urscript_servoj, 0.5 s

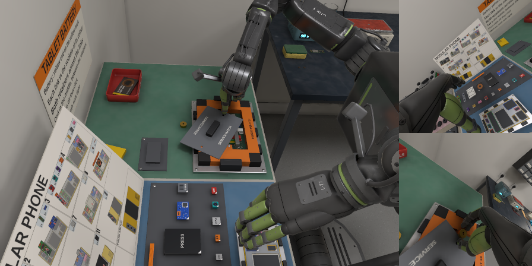R joints 115 28 -122 106 101 -103 169, 423 -213 42, 0 1 -100, -18 -98 -1, 26, tips 15 26 124, 23 67 126, 6 67 125, -10 41 66, -21 39 60. L joints 114 70 -73 118 88 -96 47, 409 296 248, 0 0 -100, -100 0 0, 96, tips 15 12 123, 21 -106 124, 4 -106 125, -13 -107 122, -28 -104 102. Torso joints 337. Base. Camera 575 534 710, -7 -68 -73, -100 3 7
servoj([2.0115, 0.4886, -2.1250, 1.8418, 1.7567, -1.7920, 2.9446]) # right
rq_move(187) # right
set_thumb([0.015, 0.026, 0.124]) # right
set_index([0.023, 0.067, 0.126]) # right
set_middle([0.006, 0.067, 0.125]) # right
set_ring([-0.010, 0.041, 0.066]) # right
set_little([-0.021, 0.039, 0.060]) # right
servoj([1.9834, 1.2252, -1.2671, 2.0657, 1.5421, -1.6794, 0.8279]) # left
rq_move(0) # left
set_thumb([0.015, 0.012, 0.123]) # left
set_index([0.021, -0.106, 0.124]) # left
set_middle([0.004, -0.106, 0.125]) # left
set_ring([-0.013, -0.107, 0.122]) # left
set_little([-0.028, -0.104, 0.102]) # left
set_torso([0.337])
set_base([0.000, 0.000, 0.0000])

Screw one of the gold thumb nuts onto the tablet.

servoj([2.0091, 0.4856, -2.1240, 1.8417, 1.7555, -1.7928, 2.9439]) # right
rq_move(219) # right
set_thumb([0.015, 0.032, 0.124]) # right
set_index([0.023, 0.058, 0.125]) # right
set_middle([0.006, 0.060, 0.125]) # right
servoj([1.9828, 1.2261, -1.2673, 2.0648, 1.5420, -1.6788, 0.8266]) # left
set_base([0.000, 0.000, 0.0001])
